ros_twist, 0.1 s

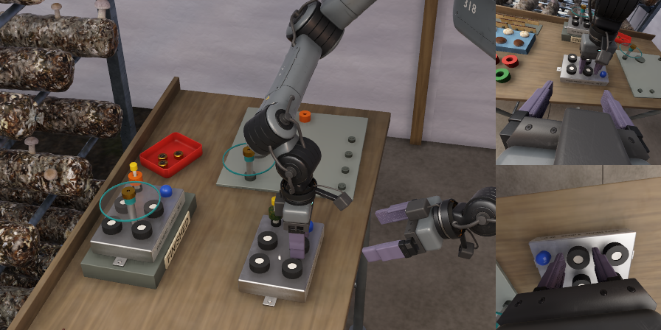R 376 -125 59, -1 0 -100, 51 86 0, 51. L 278 11 162, 66 -56 -50, -64 -77 0, 94. Base. Camera 798 893 1111, -24 -75 -61, -94 33 -5

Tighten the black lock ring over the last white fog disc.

right_twist: {linear: {x: 0.000, y: 0.000, z: 0.000}, angular: {x: 0.00, y: 0.00, z: 1.00}}
right_gripper: {position: 0.051}
left_twist: {linear: {x: 0.000, y: 0.000, z: 0.000}, angular: {x: 0.00, y: 0.00, z: 0.00}}
left_gripper: {position: 0.094}
cmd_vel: {linear: {x: 0.000, y: 0.000}, angular: {z: 0.00}}
